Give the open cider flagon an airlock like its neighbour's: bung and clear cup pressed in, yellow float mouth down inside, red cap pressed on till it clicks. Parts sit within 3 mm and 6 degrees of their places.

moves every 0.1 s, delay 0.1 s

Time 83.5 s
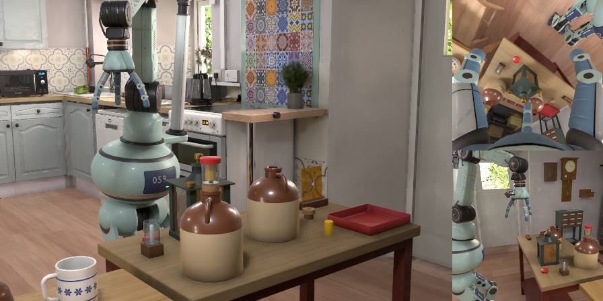C510 R422530646500600500572500569142t500418647i571541647m429541647e432443729

hold
B505500500
B517500500
B533500500
B546500500
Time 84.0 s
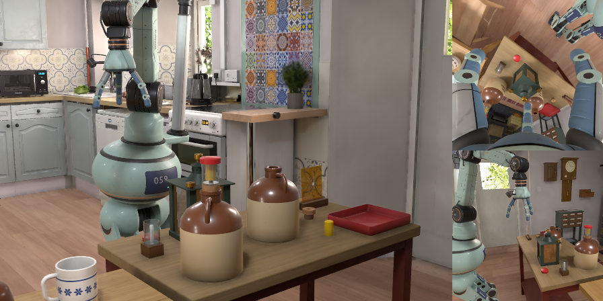C510 R424530643500600499572500569142t500418647i571541647m429541647e434443727

B552500500
B550500500
B542500501
B530500501
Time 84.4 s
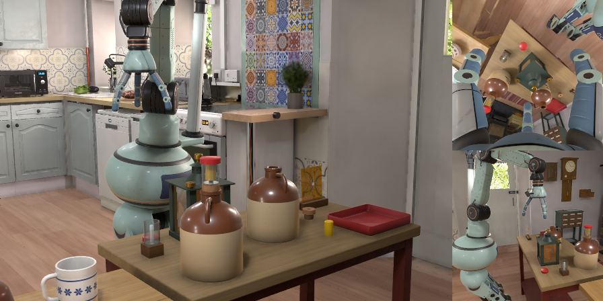C510 R441530626500600500572500569142t500418647i571541647m429541647e449442711

B514500500
hold
hold
hold
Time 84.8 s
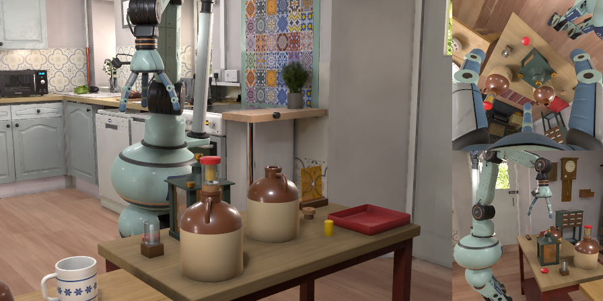C510 R445530622500600500572500569142t500418647i571541647m429541647e455443705

hold
hold
hold
hold
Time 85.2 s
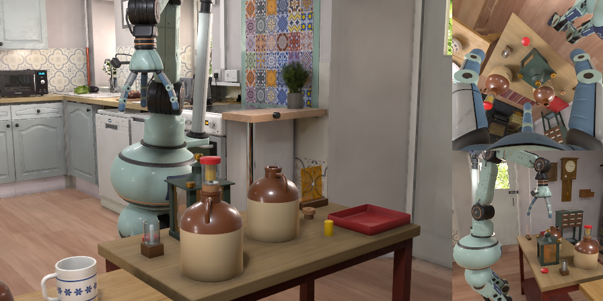C510 R445530623500600500572500569142t500418647i571541647m429541647e454443706

R508504505t500509500i492495500m508495500
R518508509500499500500t500512500i490494500m510494500
R527512514t500511500i491495500m509495500
R533516518500499500500t500508499i491495499m509495499
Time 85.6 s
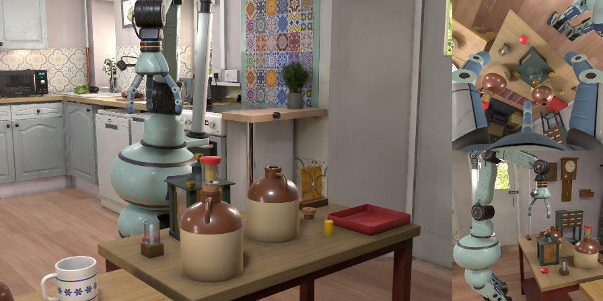C510 R450532625500600500571501570127t500428647i562536647m438536647e455442707

R538519521500498500500t500506500i491495500m509495500
R541521522500497500500t500505500i491495500m509495500
R542522523t500506500i490494500m510494500
R543522524500498499500t500507500i490494500m510494500
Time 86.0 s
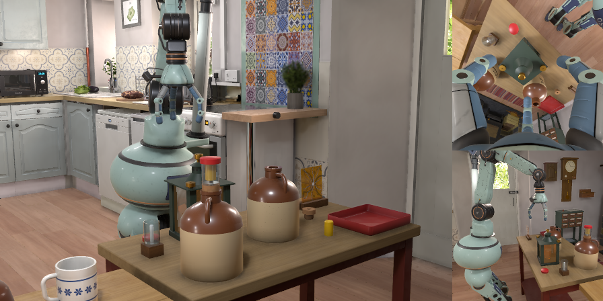C510 R467541634499600499569501572106t500436647i551530647m449530647e458441712

R543522523501497499500t500508500i490494500m510494500
R543522523501497499500t500508500i490494500m510494500
R543522523500497499500t500508500i491495500m509495500
R543522523500497499500t500508500i496498500m504498500
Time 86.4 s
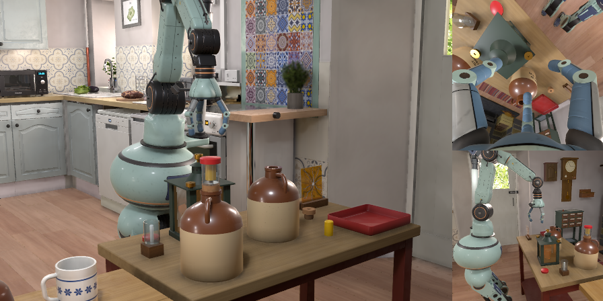C510 R486551644499600499566501575080t500446647i539522647m461522647e460441713

R543522523501496499500t500509500i497498500m503498500
R544522523501496499500t500504500i494496499m506496499
R543522522500497499500t500519496i474485491m526485491
R543523523500497499500t500505500i500501500m500501500
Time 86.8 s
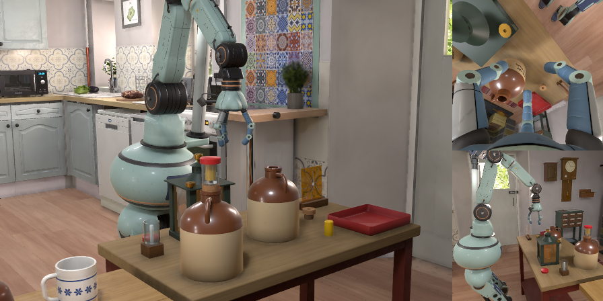C510 R506561655499600500562501578063t500455647i532518646m468518646e466443710

R543524521500497499500i507504502m493505502
R543525519501497499500
R543528517501497499500
R543530513500497499500i502501500m498501500
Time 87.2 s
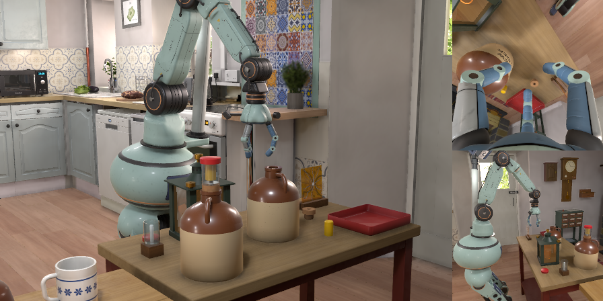C510 R525572664499600500558500581062t500460647i533519647m467520647e477447705

R542533511500497499500
R541535508500497499500
R539535504500497499500
R538537502
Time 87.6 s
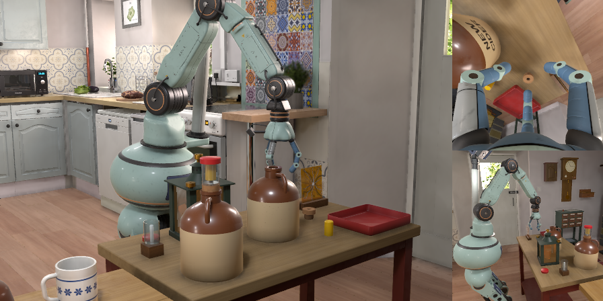C510 R543586668500600500555500584064t500460647i534520647m466520647e493457699

R536537500500498499500
R532535498
R526530497
R520524497
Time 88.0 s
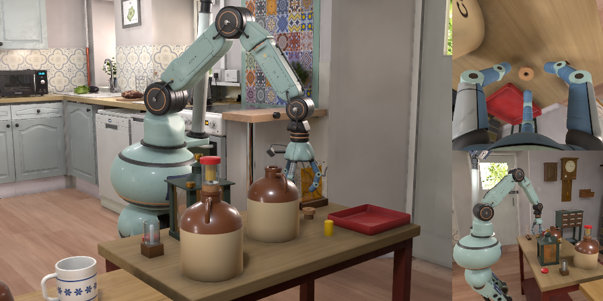C510 R559603668500600500553500585064t500460647i534520647m466520647e511474694

R515517498
R510511499
hold
hold
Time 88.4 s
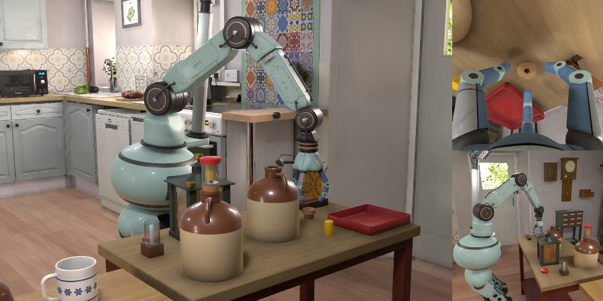C510 R564609667500600500553500585064t500460647i534520647m466520647e514479693

hold
R500500500
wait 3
R502508499t500505500i495498500m504497500
R504515499
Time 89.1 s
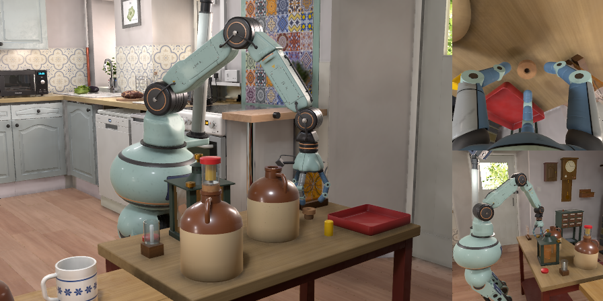C510 R564609667500600500553500585064t500460647i534520647m466520647e515480693

R504517499t500505500i495497500m505497500
R502515500t500505500i496497500m505497500
R500511500t500505500i496497500m505497500
R500506500t500505500i495497500m505497500
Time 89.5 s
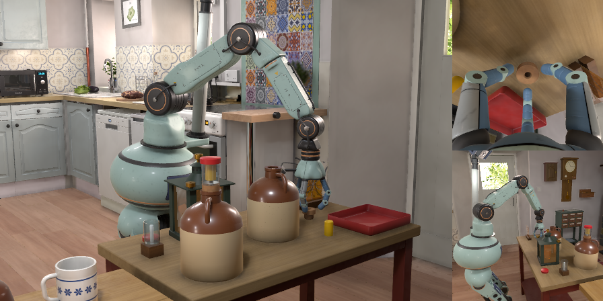C510 R565615667500600500553500585051t500466647i529517647m471517647e518484692

Rt500505500i495497500m505497500
Rt500505500i495497500m505497500
R500500500t500505500i495497500m505497500
Rt500502499i497498499m503498499
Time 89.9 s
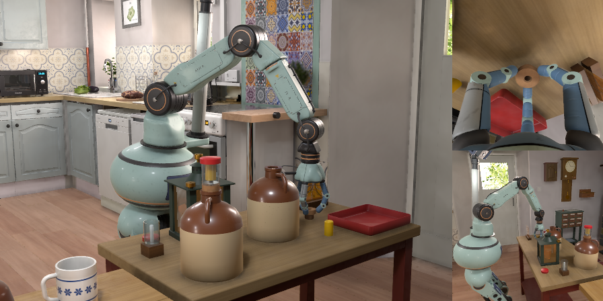C510 R565617667500600500553500585039t500472647i524514647m476514647e518485691

Rt500506497i492495496m508495496
Rt500510496i487493494m513492494
Rt500511496i486492494m514492494
Rt500511496i486493494
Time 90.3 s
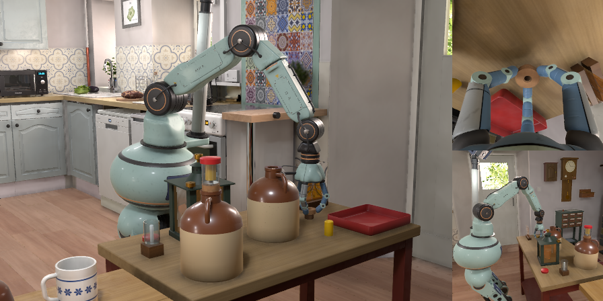C510 R565617667500600500553500585036t500473646i523513646m478513646e518485691

hold
hold
R500494500
R500488500
R499479499
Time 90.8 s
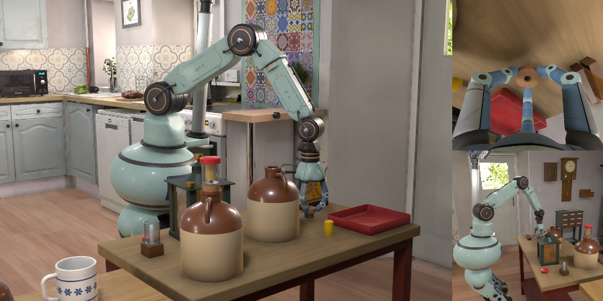C510 R565615667500600500553500585036t500474646i522513646m478513646e518485691

R497472497
R494464493
R490458489
R487454485
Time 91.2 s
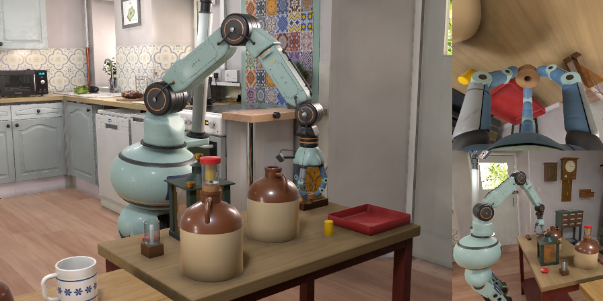C510 R563601665501600500553500585036t500474646i522513646m478513646e512477693

R485454482
R484455479
R482457478
R480457476
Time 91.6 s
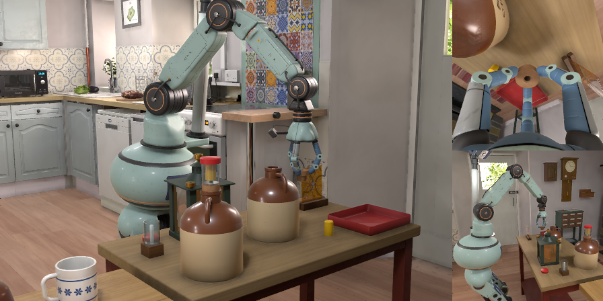C510 R556581657501600500553500585036t500474646i522513646m478513646e501465694

R478459474
R476465470
R473471467
R472479466
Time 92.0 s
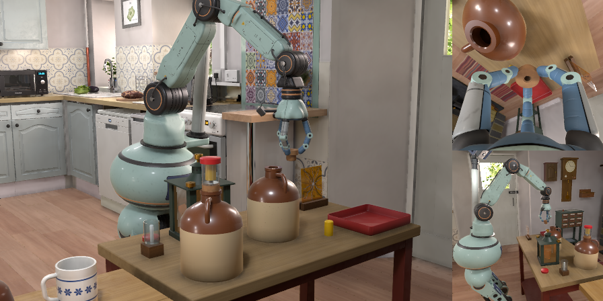C510 R546564644501600500553500585036t500474646i522513646m478513646e491458694

R472485466
R476491471
R481496477
R486499483
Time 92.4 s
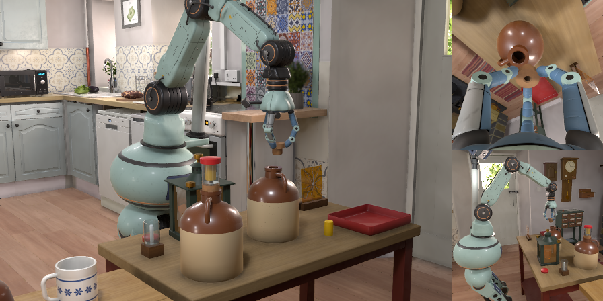C510 R534558631501600500553500585036t500474646i522513646m478513646e485456691

R491500489
R495500495
R499500499
hold
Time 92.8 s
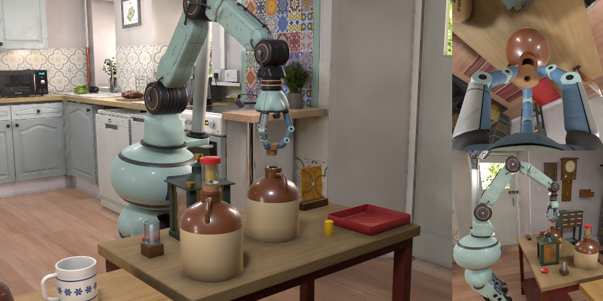C510 R531558627500600500553500585036t500474646i522513646m478513646e483457689

hold
hold
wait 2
R501508500
R502516500
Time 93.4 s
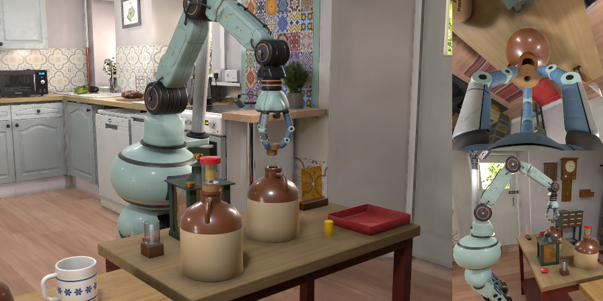C510 R531558627500600500553500585036t500474646i522513646m478513646e483457689

R503520501
R503520501
R502516500
R500511500
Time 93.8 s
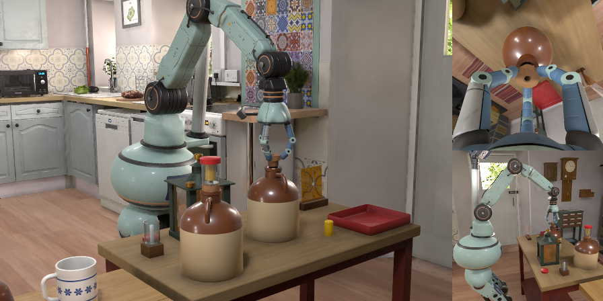C510 R532567627500600500553500585036t500474646i522513646m478513646e486460686

R500505500
hold
hold
R500504500t500517493i479488489m521487489
R500509500t500524488i470483481m529482481
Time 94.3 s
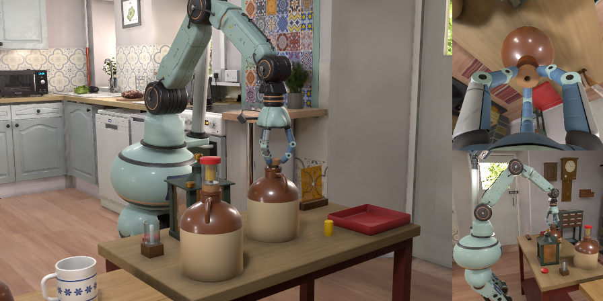C510 R532569627500600500553500585036t500474646i522513646m478513646e487461685

R500511500t500525488m530482481
R500511500i470483481m530482481
R500512500
R500515500m530483481
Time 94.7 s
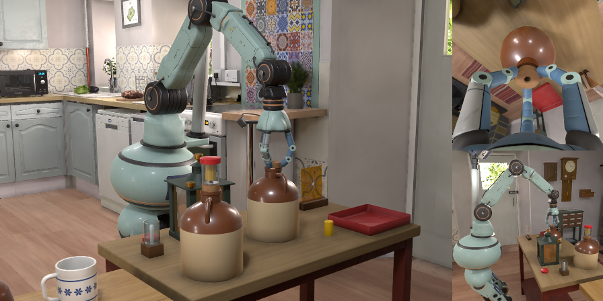C510 R532572627501600499553500585034t500475646i522512645m478512646e487462684

R500515500
R500515500
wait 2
R500509500
R500503500
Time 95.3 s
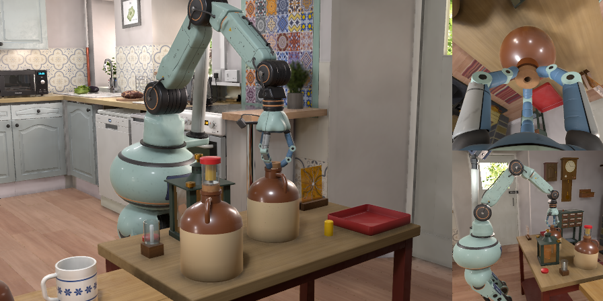C510 R532572627501600499553500585034t500475646i522512645m479512645e487462684

R500500500
R500498500
hold
hold
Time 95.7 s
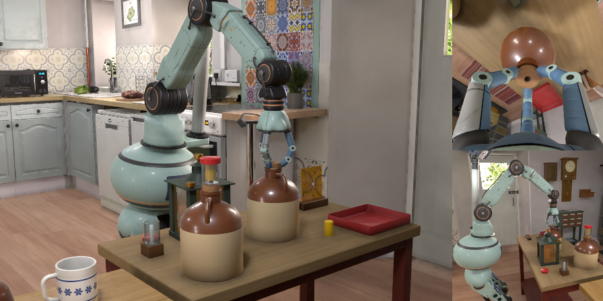C510 R532572627500600500553500585034t500475646i522512645m479513645e487462685

Rt500518492i476487487m523486487
R500500500t500506498i491495497m508495497
Rt500499500i501500500m499500500
Rt500497500i502501500m498501500
Rt500497500i503502500m497502500
hold
R500499500t500495500i504503500m495503500
R500490500t500491500i508505500m492505500
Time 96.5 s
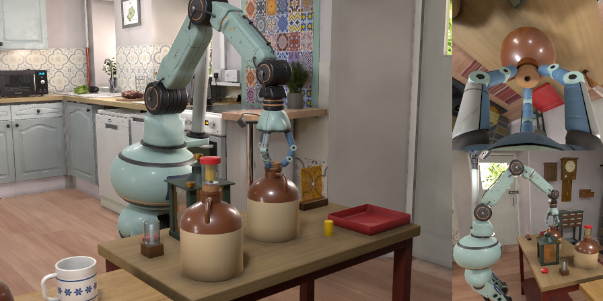C510 R532572627500600500553500585042t500471646i526514646m475515646e487462685

R498481499t500492500m492504500
R490479494t500495500
R479482488500501500500
R467489480501503500500t500499500
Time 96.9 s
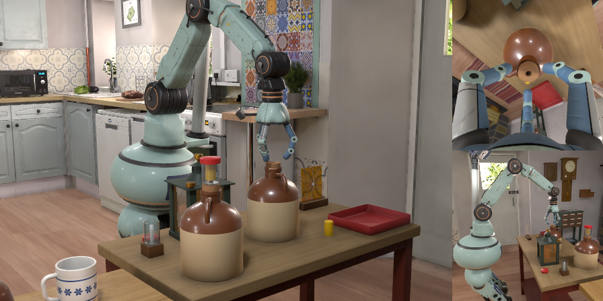C510 R530565626500600500553500585060t500462646i533519646m467519646e485459686

R460497475501504500500i501501500
R457500472500505501500
R457500473500505501500
R455499473500506500500
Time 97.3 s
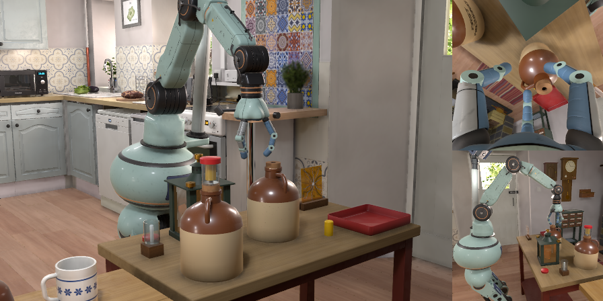C510 R511562614500600500558500581062t500461646i534520646m466519646e476458682

R456499473499506500500
R455501473499506501500
R456503474500506501500
R456507475500507500500
